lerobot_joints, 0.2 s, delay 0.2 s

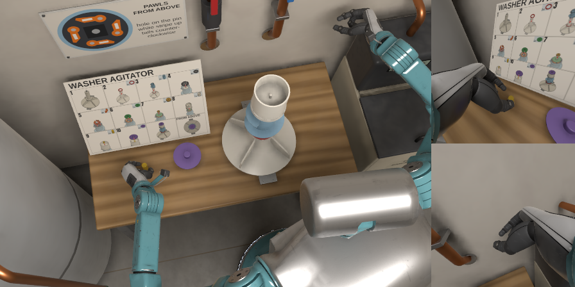R joints 36 59 0 123 40 -77 102, 569 -377 392, 67 47 -57, 58 -82 0, 7, tips 15 31 124, 15 62 126, 7 44 74. L joints 32 51 -37 102 24 -50 88, 577 299 92, 29 -44 -85, -83 -55 0, 16, tips 15 -25 124, 15 -69 125, 6 -43 74. Torso joints 252. Base. Camera 109 316 1541, 27 -17 -95, -52 -86 0
{"right_j1.pos": 36.0, "right_j2.pos": 59.2, "right_j3.pos": -0.3, "right_j4.pos": 123.1, "right_j5.pos": 39.7, "right_j6.pos": -77.3, "right_j7.pos": 101.5, "right_grip.pos": 7, "right_thumb_x.pos": 15.3, "right_thumb_y.pos": 31.0, "right_thumb_z.pos": 124.4, "right_index_x.pos": 15.2, "right_index_y.pos": 62.4, "right_index_z.pos": 125.5, "right_middle_x.pos": 6.6, "right_middle_y.pos": 43.7, "right_middle_z.pos": 74.0, "left_j1.pos": 31.9, "left_j2.pos": 51.4, "left_j3.pos": -37.1, "left_j4.pos": 101.9, "left_j5.pos": 24.4, "left_j6.pos": -49.7, "left_j7.pos": 87.7, "left_grip.pos": 17, "left_thumb_x.pos": 14.9, "left_thumb_y.pos": -24.7, "left_thumb_z.pos": 124.4, "left_index_x.pos": 15.3, "left_index_y.pos": -68.8, "left_index_z.pos": 125.2, "left_middle_x.pos": 6.2, "left_middle_y.pos": -43.5, "left_middle_z.pos": 74.3, "t1.pos": 252.3, "forward.pos": 0.0, "left.pos": 0.0, "turn_left.pos": 0.0}

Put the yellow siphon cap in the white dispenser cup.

{"right_j1.pos": 36.0, "right_j2.pos": 59.2, "right_j3.pos": -0.3, "right_j4.pos": 123.1, "right_j5.pos": 39.7, "right_j6.pos": -77.2, "right_j7.pos": 101.5, "right_grip.pos": 7, "right_thumb_x.pos": 15.4, "right_thumb_y.pos": 30.8, "right_thumb_z.pos": 124.4, "right_index_x.pos": 16.0, "right_index_y.pos": 62.2, "right_index_z.pos": 125.6, "right_middle_x.pos": 6.6, "right_middle_y.pos": 43.7, "right_middle_z.pos": 73.3, "left_j1.pos": 33.5, "left_j2.pos": 46.7, "left_j3.pos": -37.6, "left_j4.pos": 97.9, "left_j5.pos": 18.0, "left_j6.pos": -56.4, "left_j7.pos": 90.4, "left_grip.pos": 17, "left_thumb_x.pos": 14.9, "left_thumb_y.pos": -24.3, "left_thumb_z.pos": 124.5, "left_index_x.pos": 15.2, "left_index_y.pos": -69.2, "left_index_z.pos": 125.2, "left_middle_x.pos": 6.1, "left_middle_y.pos": -43.5, "left_middle_z.pos": 74.4, "t1.pos": 252.3, "forward.pos": 0.0, "left.pos": 0.1, "turn_left.pos": 0.0}
